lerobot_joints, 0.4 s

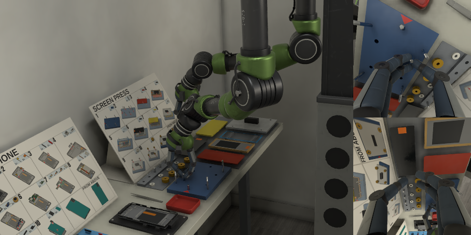R joints -18 -8 95 -14 -49 -157, 460 -122 930, 0 0 -100, -100 -2 0, 16, tips 0 -17 145, 12 16 147, -12 16 147. L joints -34 -9 81 -40 -56 -108, 380 88 842, -4 3 -100, 94 35 -3, 0, tips 0 8 145, 12 -10 147, -12 -5 145. Torso joints 843. Base. Camera -354 1346 1599, 47 -80 -36, -87 -48 -8
{"right_j1.pos": -17.8, "right_j2.pos": -8.4, "right_j3.pos": 95.5, "right_j4.pos": -14.4, "right_j5.pos": -49.1, "right_j6.pos": -157.5, "right_grip.pos": 12, "right_thumb_x.pos": 0.0, "right_thumb_y.pos": -17.0, "right_thumb_z.pos": 145.3, "right_index_x.pos": 11.5, "right_index_y.pos": 15.7, "right_index_z.pos": 146.7, "right_middle_x.pos": -11.5, "right_middle_y.pos": 15.7, "right_middle_z.pos": 146.7, "left_j1.pos": -34.2, "left_j2.pos": -9.3, "left_j3.pos": 81.2, "left_j4.pos": -39.5, "left_j5.pos": -55.8, "left_j6.pos": -107.9, "left_grip.pos": 0, "left_thumb_x.pos": 0.0, "left_thumb_y.pos": 7.8, "left_thumb_z.pos": 145.1, "left_index_x.pos": 11.5, "left_index_y.pos": -9.6, "left_index_z.pos": 146.9, "left_middle_x.pos": -11.5, "left_middle_y.pos": -4.6, "left_middle_z.pos": 144.8, "t1.pos": 842.9, "forward.pos": 0.0, "left.pos": 0.0, "turn_left.pos": 0.0}

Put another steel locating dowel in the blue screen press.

{"right_j1.pos": -17.8, "right_j2.pos": -8.4, "right_j3.pos": 95.5, "right_j4.pos": -14.4, "right_j5.pos": -49.0, "right_j6.pos": -157.4, "right_grip.pos": 13, "right_thumb_x.pos": 0.0, "right_thumb_y.pos": -17.3, "right_thumb_z.pos": 146.1, "right_index_x.pos": 11.5, "right_index_y.pos": 15.6, "right_index_z.pos": 147.0, "right_middle_x.pos": -11.5, "right_middle_y.pos": 15.6, "right_middle_z.pos": 147.0, "left_j1.pos": -34.4, "left_j2.pos": -9.3, "left_j3.pos": 80.8, "left_j4.pos": -40.0, "left_j5.pos": -55.3, "left_j6.pos": -107.1, "left_grip.pos": 0, "left_thumb_x.pos": 0.0, "left_thumb_y.pos": 4.4, "left_thumb_z.pos": 143.9, "left_index_x.pos": 11.5, "left_index_y.pos": -1.8, "left_index_z.pos": 144.0, "left_middle_x.pos": -11.5, "left_middle_y.pos": -4.1, "left_middle_z.pos": 144.6, "t1.pos": 842.9, "forward.pos": -0.2, "left.pos": 0.0, "turn_left.pos": 0.0}
